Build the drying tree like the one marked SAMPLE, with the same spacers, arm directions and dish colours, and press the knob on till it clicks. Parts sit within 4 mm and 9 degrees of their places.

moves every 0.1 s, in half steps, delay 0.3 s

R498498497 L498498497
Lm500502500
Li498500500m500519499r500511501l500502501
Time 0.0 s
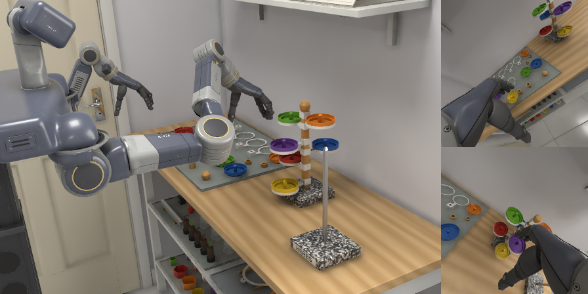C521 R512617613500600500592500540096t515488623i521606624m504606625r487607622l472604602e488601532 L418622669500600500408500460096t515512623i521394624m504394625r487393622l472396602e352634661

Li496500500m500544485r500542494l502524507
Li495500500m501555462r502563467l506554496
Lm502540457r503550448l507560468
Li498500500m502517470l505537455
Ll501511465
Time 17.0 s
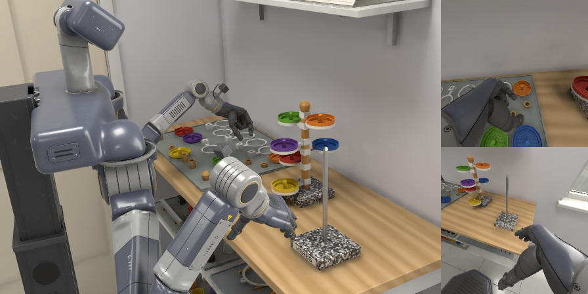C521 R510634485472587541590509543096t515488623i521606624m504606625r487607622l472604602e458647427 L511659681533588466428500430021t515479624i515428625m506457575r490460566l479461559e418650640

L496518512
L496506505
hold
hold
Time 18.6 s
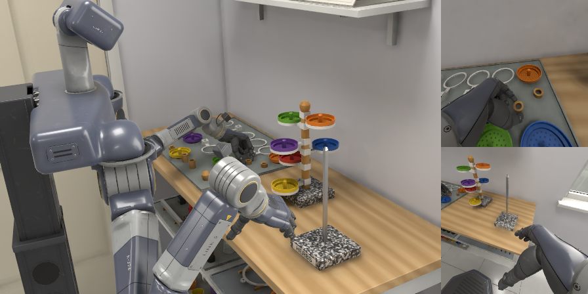C521 R510634485472587541590508543096t515488623i521606624m504606625r487607622l472604602e458647427 L512682686533588466428500431013t516473624i516434625m506457575r490460566l479461559e419655636

L501480497t500495499i500503499m500500499
L500452493t500493498i500505498m500500497r500499498l500499498
L500424477i501504498r500500497l501500497
L500412455500502500500t501496499m500500497r500500497l501500497e494488513
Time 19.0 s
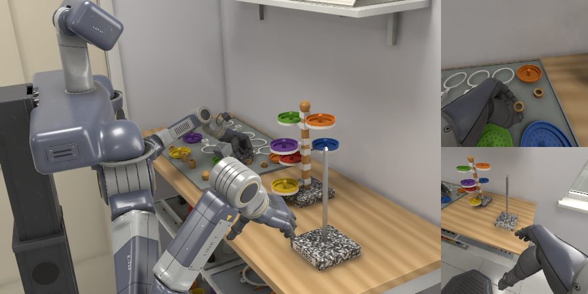C521 R510634485472587541590509543096t515488623i521606624m504606625r487607622l472604602e458647427 L512681686532588466427500431011t515473625i515437626m506457575r490460566l479461559e419654637

L503414437500504500500m500500497r500500497l500499498e495488510
L506422426500506500500i500504499m500500497r500499498e501492506
L510426421500506500500e509492506
L510426421500506500500e514488510
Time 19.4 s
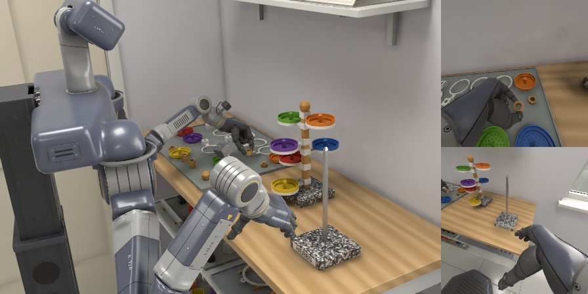C521 R510634485472587541590509543096t515488623i521606624m504606625r487607622l472604602e458647427 L513666680532588466427500432011t515472625i516436625m506456571r490460563l479461556e418652639

L508424422500506500500t500495499i500505499m500500499r500499499l501500499e517482513
L505424421498506501500t500494499i501506499m500500498e522478517
L507424420497506499500r500499498e528472518
L508426422497506499500l500500499e530468519
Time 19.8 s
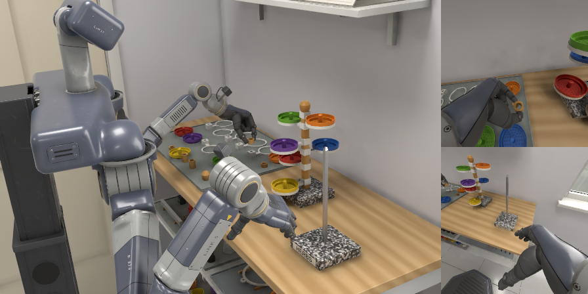C521 R510634485472587541590509543096t515488623i521606624m504606625r487607622l472604602e458647427 L515649663531589465424501435011t516472625i515436625m506456569r490459561l478460555e421650640

L510426421500506500500
L510428418500506500500
L513434414500506500500
L516442412500506500500
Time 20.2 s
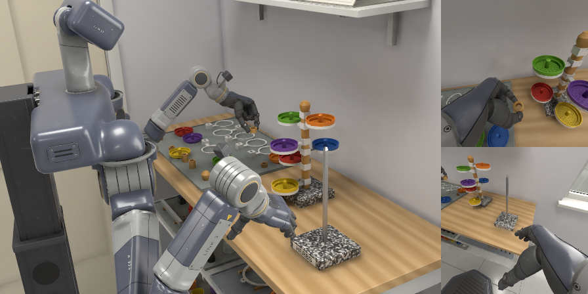C521 R510634485472587541590509543096t515488623i521606624m504606625r487607622l472604602e458647427 L517633646529588463422500438010t515472625i516436625m506456567r490458559l479459554e427643644

L523450408500506500500e557456505
L526456406498508501500
L530466404498508501500
L533474402499508498500
